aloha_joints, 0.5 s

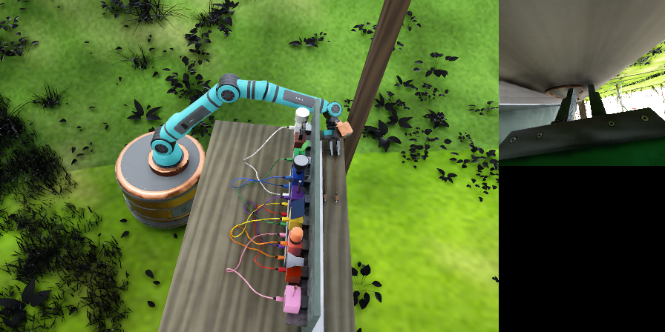R joints -8 39 66 -56 74 97, 1059 -40 835, 24 -77 -60, 96 29 0, 24. Base. Camera 882 -1327 2198, -13 62 -77, 97 23 2
[-0.138, 0.680, 1.152, -0.971, 1.286, 1.698, 0.22, 0.000, 0.000, 0.000]

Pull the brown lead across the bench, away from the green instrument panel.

[-0.138, 0.681, 1.150, -0.965, 1.283, 1.697, 0.00, 0.000, 0.000, 0.000]
